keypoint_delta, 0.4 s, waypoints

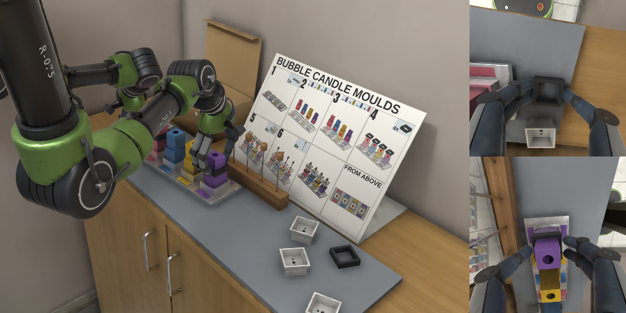R -28 583 887, -2 100 0, -69 -1 -73, 48, tips 0 -33 145, 12 32 146, -12 32 146. L -252 648 1095, 0 100 0, -69 0 73, 42, tips 0 30 145, 12 -29 146, -12 -29 146. Base. Camera 678, 2 54 84, 100 -3 0

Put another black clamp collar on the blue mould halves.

R505453486513499503488499497t500494500i500505500m500505500 L499491499514499487489499512t500482494i500515496m500516496 B500500500
